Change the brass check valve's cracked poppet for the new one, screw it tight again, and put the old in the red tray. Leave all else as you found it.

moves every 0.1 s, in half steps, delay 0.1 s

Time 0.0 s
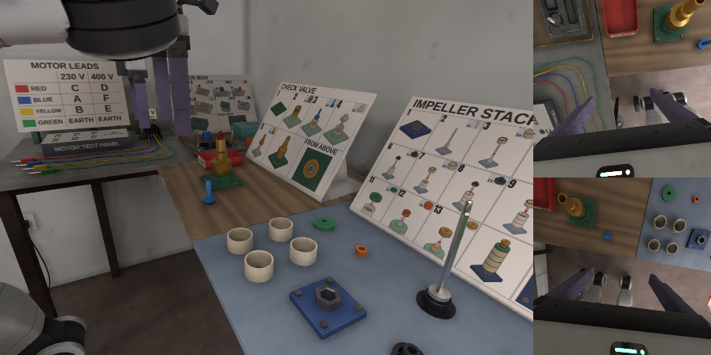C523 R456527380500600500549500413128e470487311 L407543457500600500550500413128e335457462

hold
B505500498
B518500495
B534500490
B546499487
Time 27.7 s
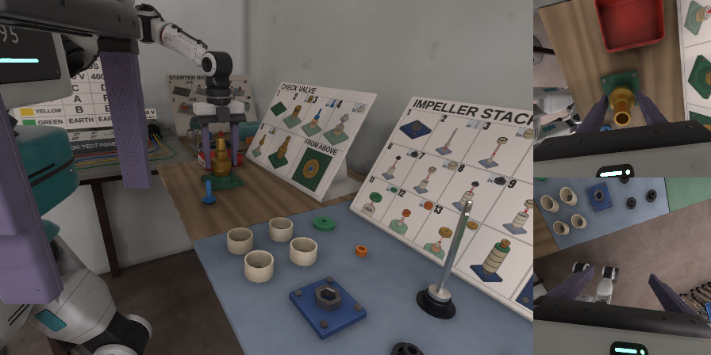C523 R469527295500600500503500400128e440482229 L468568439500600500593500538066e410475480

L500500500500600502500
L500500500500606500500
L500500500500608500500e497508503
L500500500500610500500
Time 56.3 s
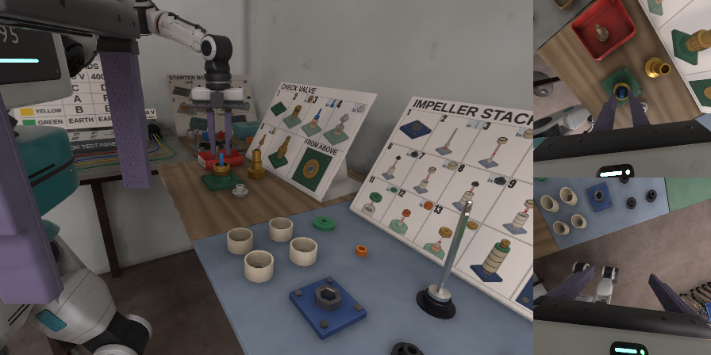C523 R469527295500600500503500400128e440482229 L468558439500600500600500505029e408470479

L545490444
L554512432
L549538437
L538558451
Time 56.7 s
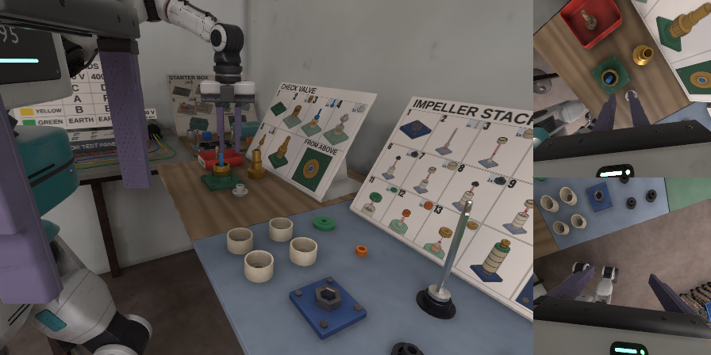C523 R469527295500600500503500400128e440482229 L477555428500600500600500505037e421461470

L523564470
L511558486
L505544497
L502528500
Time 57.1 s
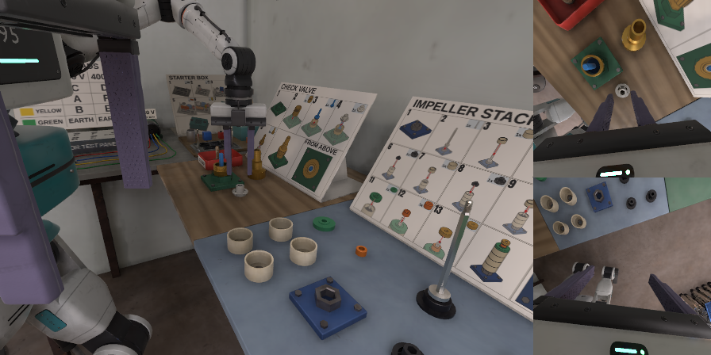C523 R469527295500600500503500400128e440482229 L483568420500600500600500505041e433463463

L500514500
hold
hold
hold
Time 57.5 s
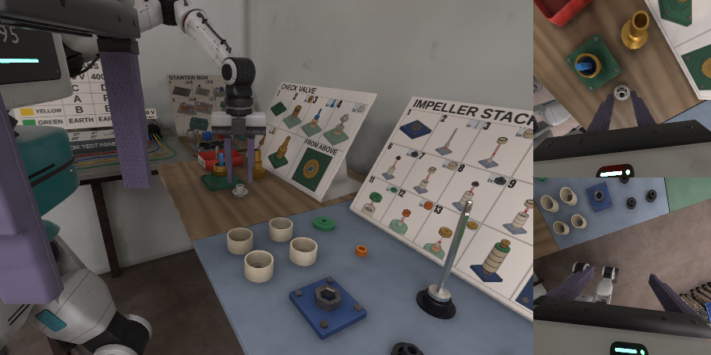C523 R469527295500600500503500400128e440482229 L483571420500600500600500505041e434465462

L500508500
L500516500
L500522500
L502524500
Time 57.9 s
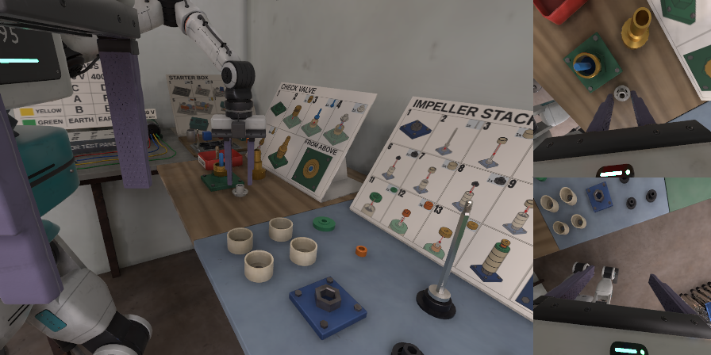C523 R469527295500600500503500400128e440482229 L483574420500600500600500505041e435465462

L502522500
L500516502
hold
hold
